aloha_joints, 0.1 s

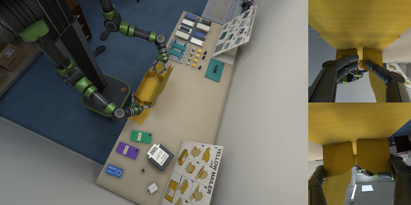R joints 15 2 76 74 -59 160, 517 -118 906, 1 90 -44, -100 2 1, 126, tips 0 -88 138, 12 72 146, -12 74 145. L joints 14 2 79 66 -58 157, 525 132 897, 0 -80 -60, 100 -4 6, 17, tips 0 22 143, 12 -10 144, -12 -13 145. Torso joints 748. Base. Camera 680 -490 1887, -7 36 -93, 92 39 8
[0.245, 0.038, 1.378, 1.159, -1.017, 2.734, 0.13, 0.000, 0.022, 0.143, 0.012, -0.010, 0.144, -0.012, -0.013, 0.145, 0.260, 0.032, 1.320, 1.290, -1.026, 2.796, 1.00, 0.000, -0.088, 0.138, 0.012, 0.072, 0.146, -0.012, 0.074, 0.145, 0.748, 0.000, 0.000, 0.000]

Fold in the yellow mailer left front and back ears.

[0.218, 0.033, 1.379, 1.165, -0.996, 2.750, 0.38, 0.000, 0.035, 0.146, 0.012, -0.034, 0.147, -0.012, -0.035, 0.147, 0.259, 0.032, 1.316, 1.292, -1.026, 2.789, 1.00, 0.000, -0.076, 0.143, 0.012, 0.063, 0.149, -0.012, 0.066, 0.148, 0.748, 0.000, 0.000, 0.000]
